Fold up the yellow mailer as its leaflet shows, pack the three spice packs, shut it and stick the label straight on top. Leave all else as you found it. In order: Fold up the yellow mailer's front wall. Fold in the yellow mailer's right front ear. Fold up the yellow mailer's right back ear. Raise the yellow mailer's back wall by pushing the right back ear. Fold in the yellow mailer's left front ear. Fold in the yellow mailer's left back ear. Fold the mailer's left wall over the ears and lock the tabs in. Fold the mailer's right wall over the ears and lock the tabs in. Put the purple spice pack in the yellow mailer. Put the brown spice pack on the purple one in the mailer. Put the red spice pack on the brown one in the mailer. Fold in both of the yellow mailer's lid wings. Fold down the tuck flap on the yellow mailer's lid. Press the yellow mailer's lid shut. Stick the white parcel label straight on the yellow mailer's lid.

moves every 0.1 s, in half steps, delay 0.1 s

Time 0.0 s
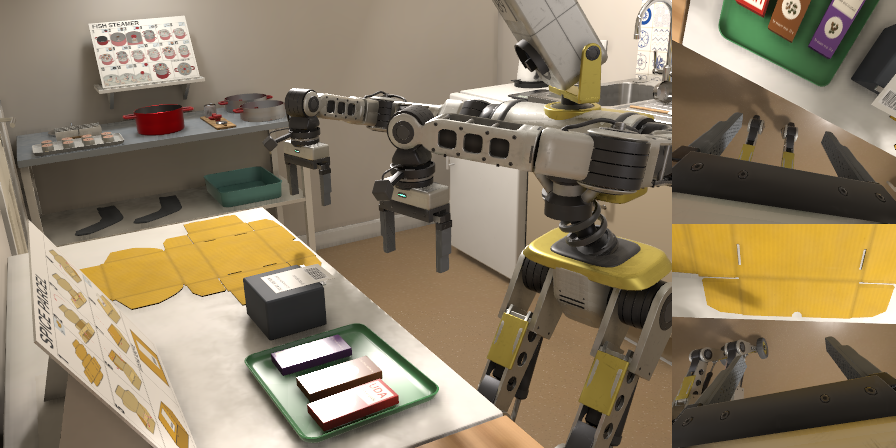C520 R479617622500600500437500577110e525581674 L527609507500600500437500577110e592563477

hold
R500496500 L500496500
R500484500e500484500 L500484500e500484500
R500468500e500466500 L500468500e500466500
R500454500e500456500 L500454500e500456500
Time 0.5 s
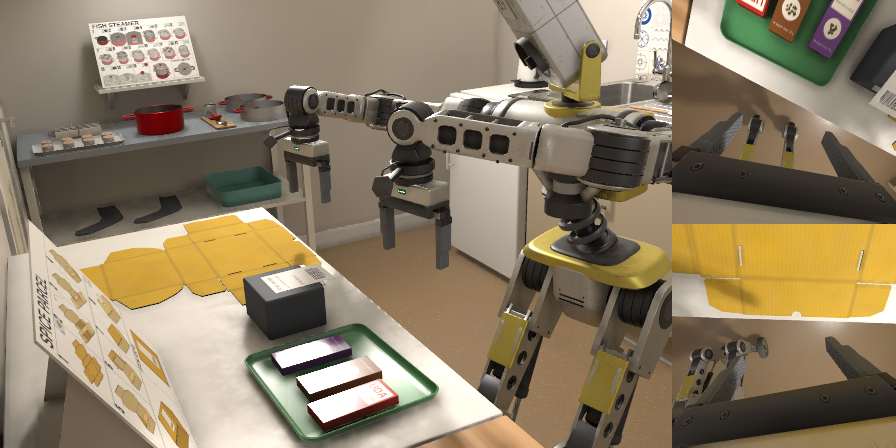C520 R479614622500600500437500577110e525580674 L527606507500600500437500577110e592561477

R500446500e499454498 L500446500e500452503
R500452500e499458498 L500452500e500456503
R500464500e500466500 L500462500e500464500
R500466500e500466500 L500466500e500466500
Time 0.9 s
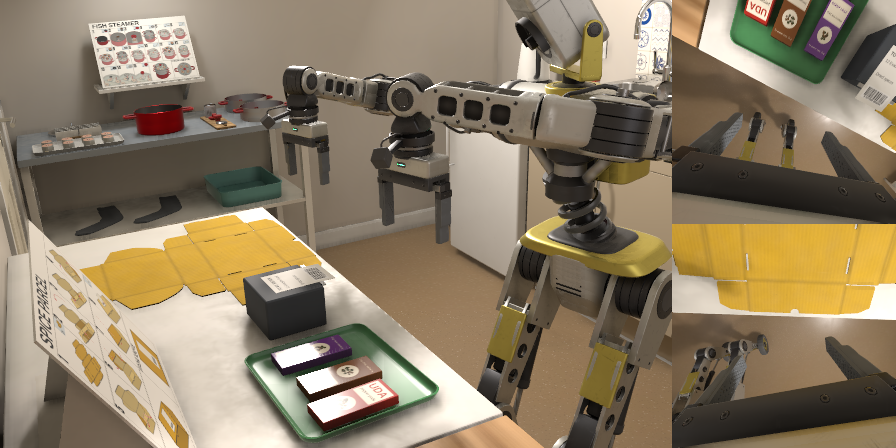C520 R479604622500600500437500577110e525570674 L527596507500600500437500577110e592551478

R500466500e500464500 L500466500e500466500
R502466499e500466500 L500468500e500466500
R500466500e500466500 L500468500e500466500
R500466500e500466500 L500466500e500466500
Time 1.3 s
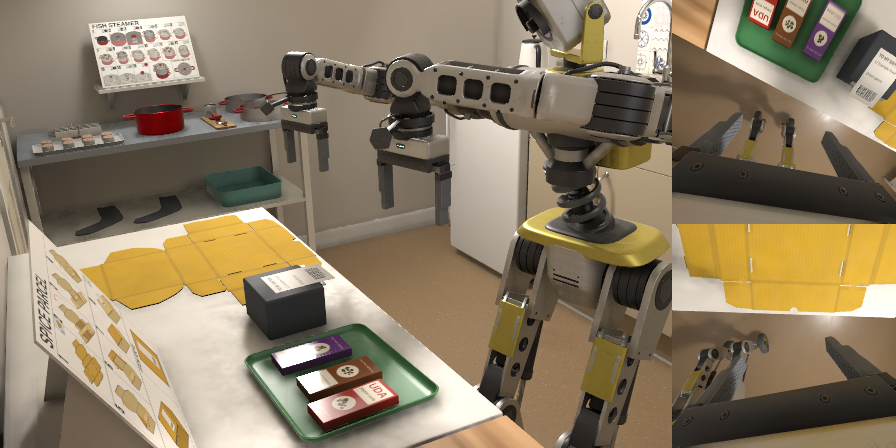C520 R479596622500600500437500577110e525563674 L527588507500600500437500577110e592544478

R500468500e500466500 L500468500e499468498
R500476500e501464502 L500476500e500468497
hold
hold
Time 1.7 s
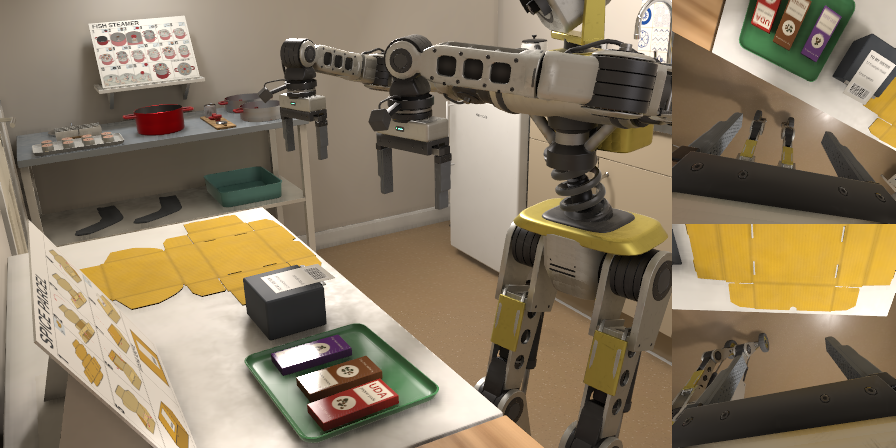C520 R479590622500600500437500577110e525555674 L527582507500600500437500577110e592537478

L500500500
hold
hold
hold
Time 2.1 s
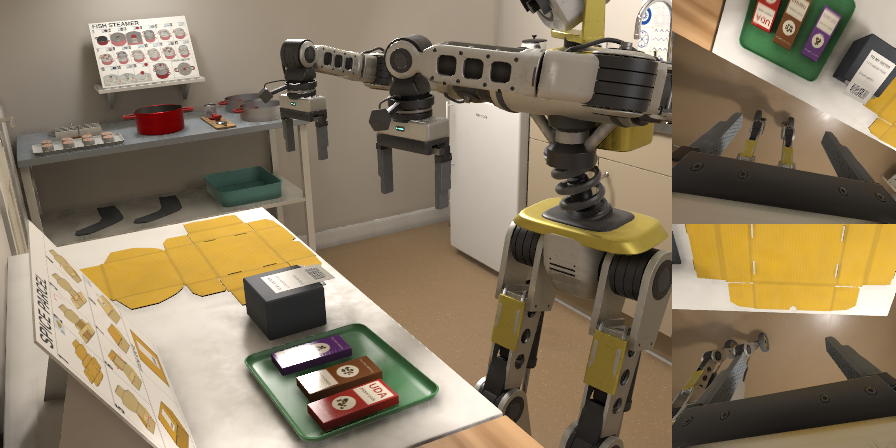C520 R479591622500600500437500577110e526555674 L527582507500600500437500577110e592536477

B500500496
B500500490
B500500483
B500500477
L498500501 B500500470
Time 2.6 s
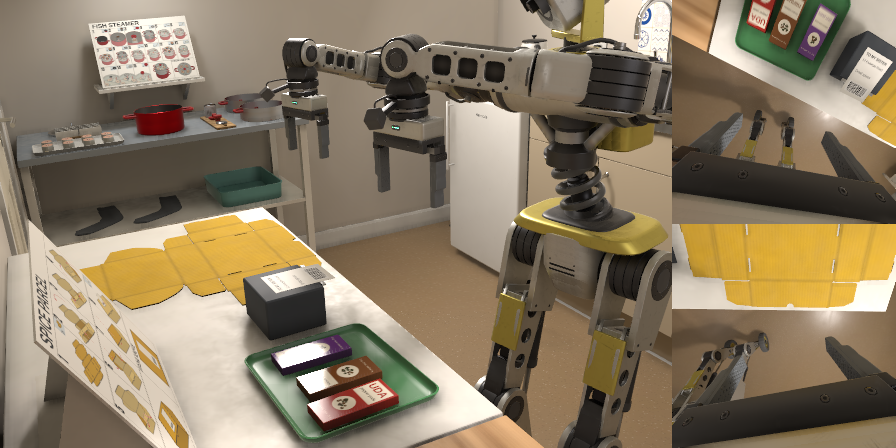C520 R480591626500600500439500579110e528555676 L525582510500600500439500579110e589536478

B500500463
R500500503 B500500457
B500500452
B500500447
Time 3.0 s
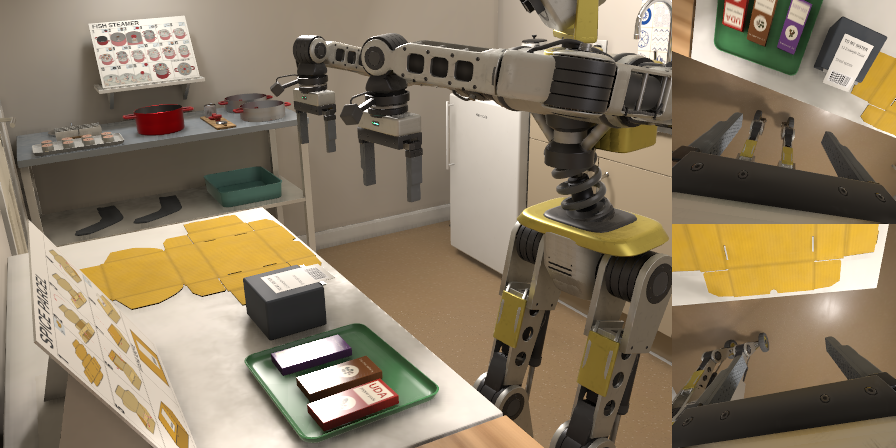C520 R486591640500600500448500585110e539555685 L518582520500600500448500585110e578536482

B500500442
R501500502 B500500437
B500500432
B500500428
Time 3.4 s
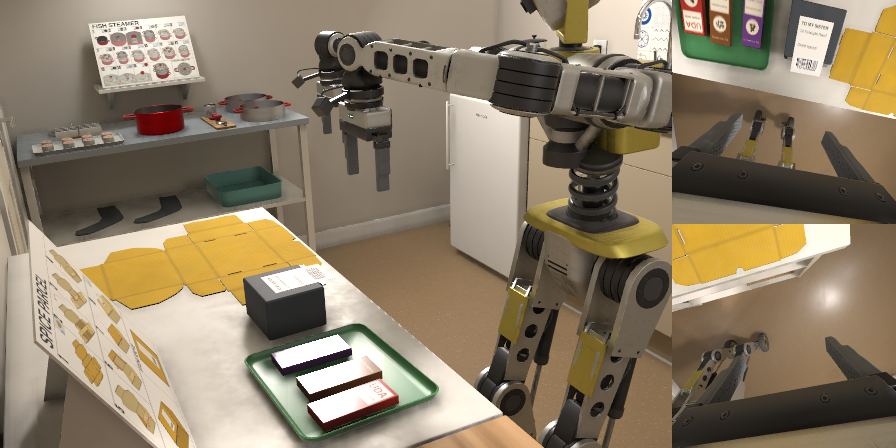C520 R498591662500600500463500593110e558555697 L509582538500600500463500593110e562536490

L500500503 B500500425
B500500422
B500500419
B500500417
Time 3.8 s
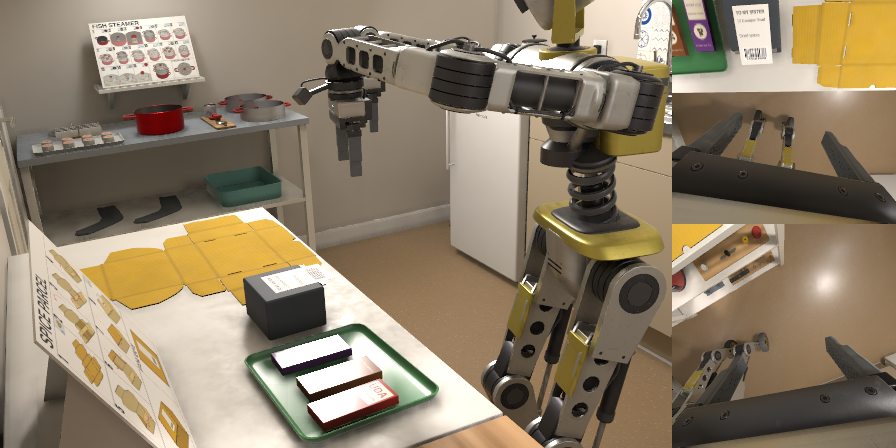C520 R519591687500600500485500599110e586555708 L502582564500600500485500599110e543536505

B500500416
B500500416
B500500415
B500500415
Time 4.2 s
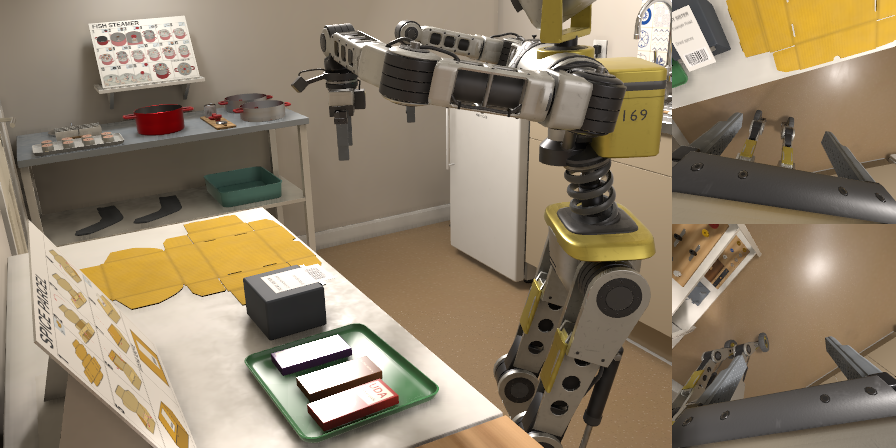C520 R549591708500600500510500599110e619555711 L501582593500600500510500599110e526536526

B500500416
B500500417
B500500419
B500500421
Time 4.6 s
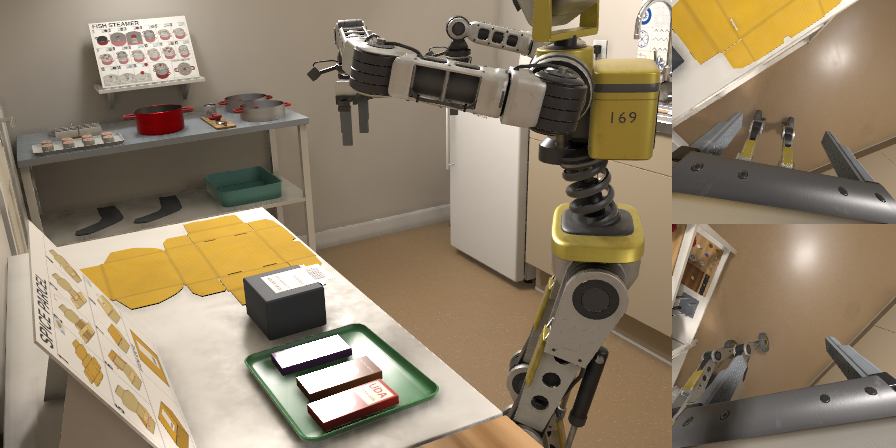C520 R584591721500600500535500594110e652555707 L508582622500600500535500594110e515536551

B500500424
B500500428
B500500432
L499500498 B500500436
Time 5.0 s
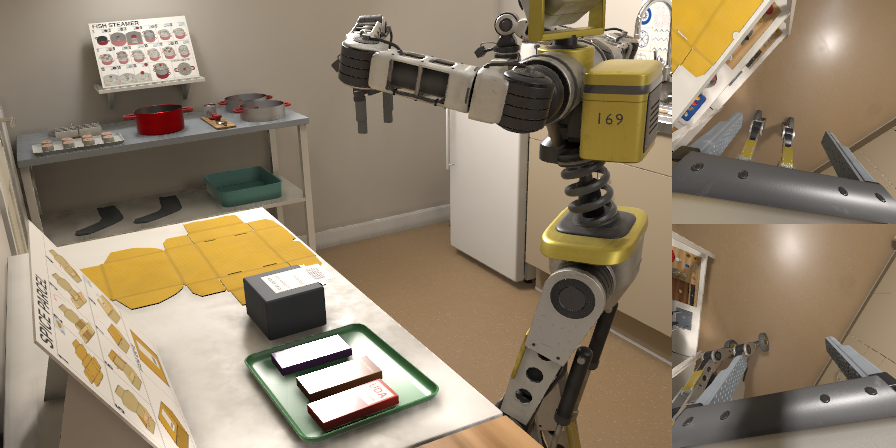C520 R617591725500600500555500583110e680555695 L521582646500600500555500583110e511536575

B500500440
B500500445
B500500450
B500500456
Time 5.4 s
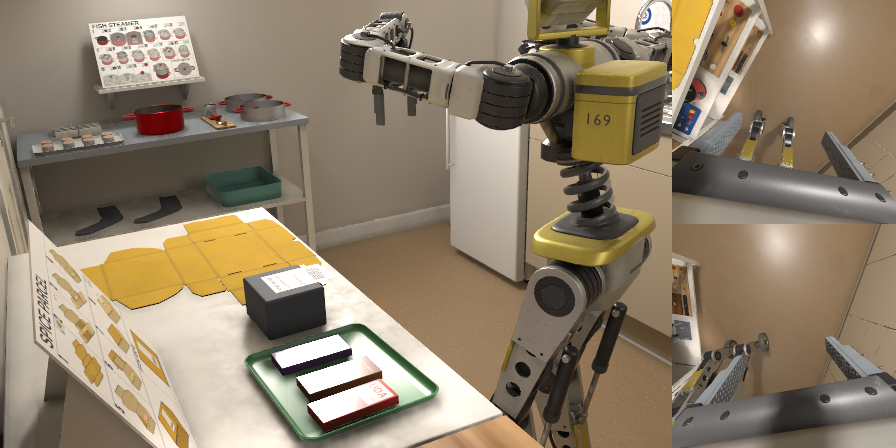C520 R643591723500600500570500572110e699555682 L534582662500600500570500572110e512536594

B500500463
R497500500 B500500469
L499500498 B500500475
B500500481
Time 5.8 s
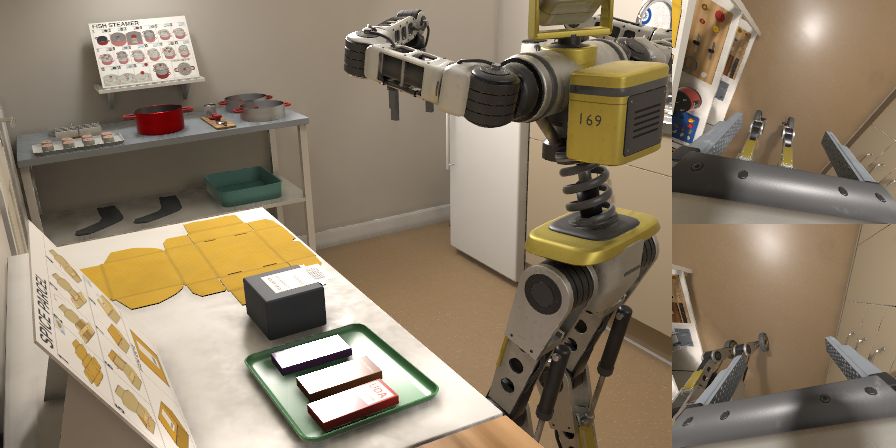C520 R659591719500600500578500563110e711555672 L544582672500600500578500563110e514536606

B500500488
R498500501 L497500500
B506500500
B518500501
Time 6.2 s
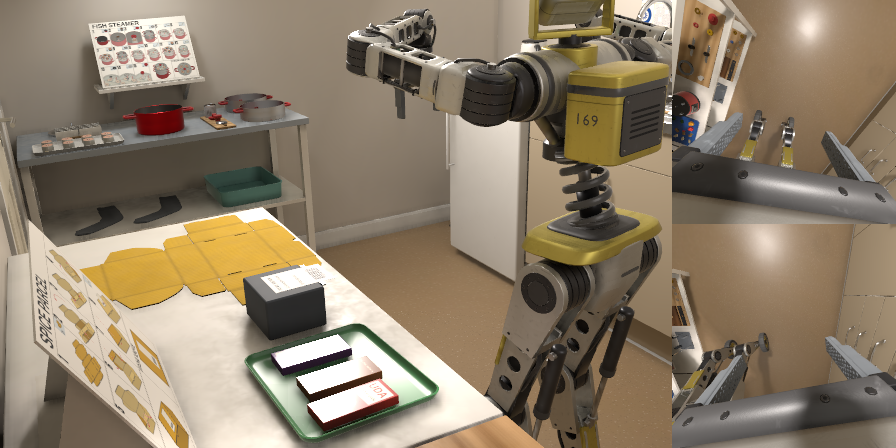C520 R665591717500600500580500560110e714555668 L548582674500600500580500560110e515536610

B532500500
B543500500
B553500500
L500500500 B559500500
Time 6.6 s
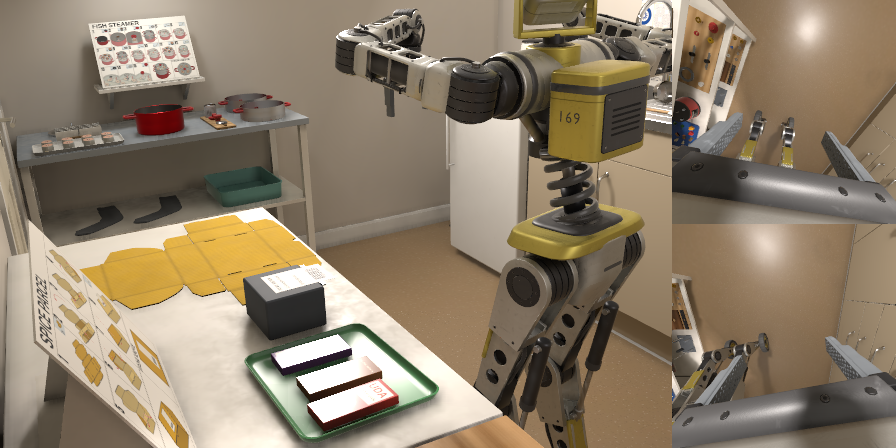C520 R657591727500600500580500560110e707555678 L540582684500600500580500560110e508536620

R498500501 B562500500
B562500501
B559500501
B552500500
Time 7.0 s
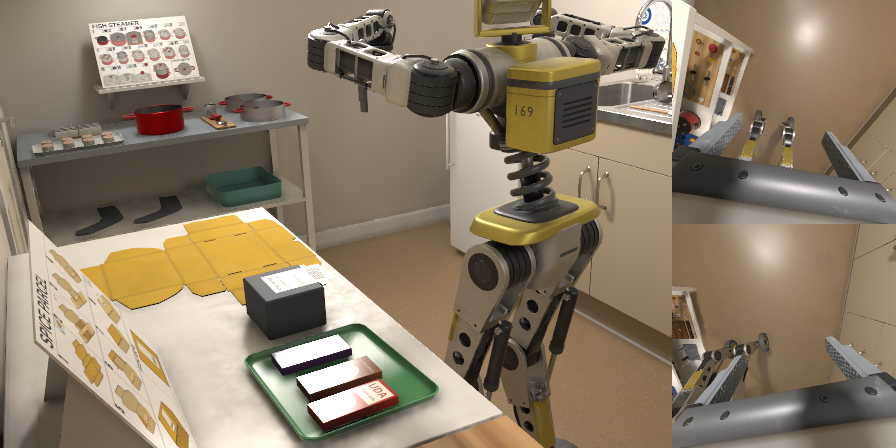C520 R641591748500600500580500560110e691555699 L524582705500600500580500560110e492536641

B542500500
B531500500
B518500500
B506500501
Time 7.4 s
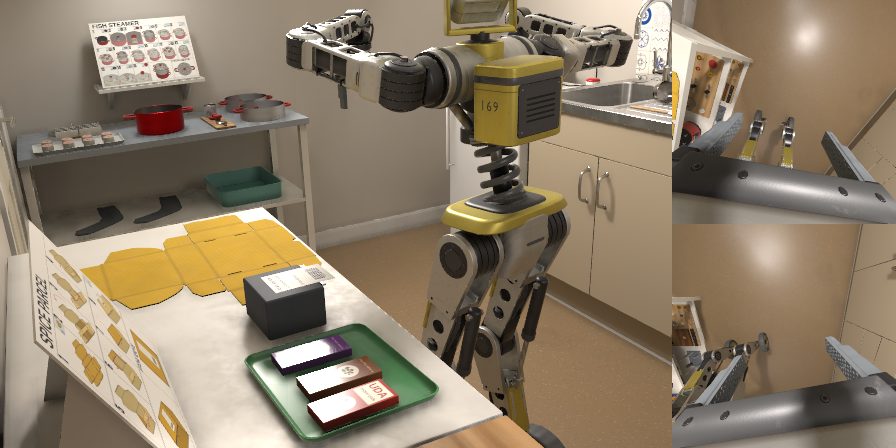C520 R629591764500600500580500560110e679555715 L512583720500600500580500560110e480536656

B501500506
B501500514
B505500523
R497500503 B508500532
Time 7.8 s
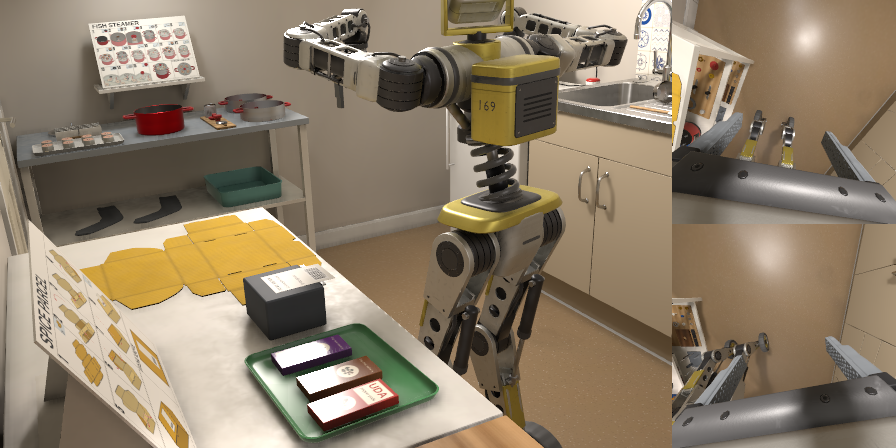C520 R626591765500600500579500562110e676555718 L510582720500600500579500562110e479536655

L497500500 B510500540
R497500500 B511501547
B512501553
R497500500 B513501559
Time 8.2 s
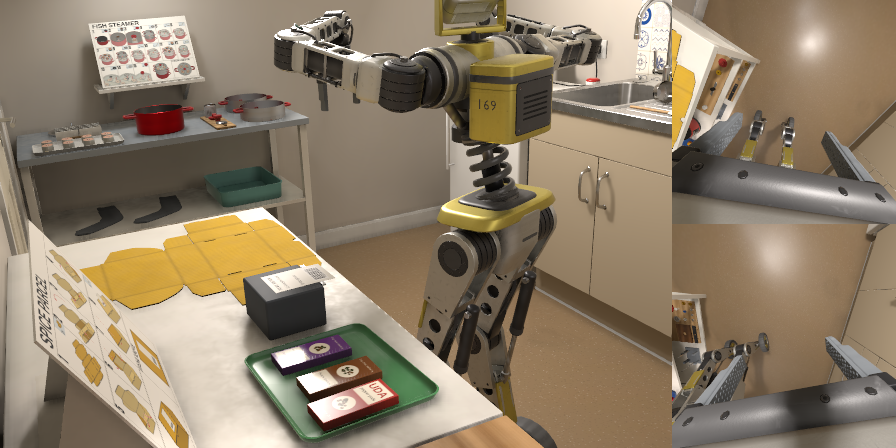C520 R607591773500600500571500570110e663555731 L497582714500600500571500570110e474536646

B514501566
B516501571
L499500498 B517501575
R497500500 B517501578
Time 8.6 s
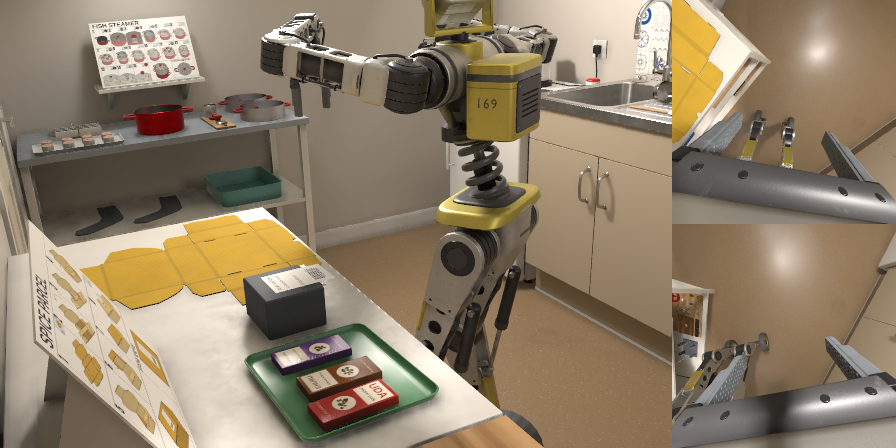C520 R574591779500600500556500583110e637554750 L478582700500600500556500583110e468536629

B517501580
B518501582
B519501583
L499502498 B519502583
